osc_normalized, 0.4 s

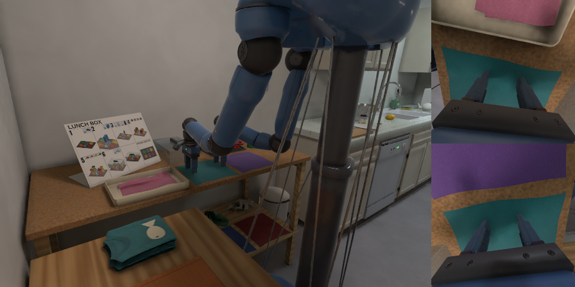R 441 -221 29, 1 0 -100, -91 42 -1, 57. L 517 -63 30, 0 0 -100, 91 -42 0, 57. Base. Camera -180 866 516, 49 -82 -29, -85 -52 2

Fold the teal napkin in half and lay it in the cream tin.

[-0.003, -0.004, -0.102, 0.006, 0.003, 0.001, -0.20, 0.000, -0.004, -0.106, 0.000, 0.000, 0.000, -0.22, 0.000, 0.000, 0.000]
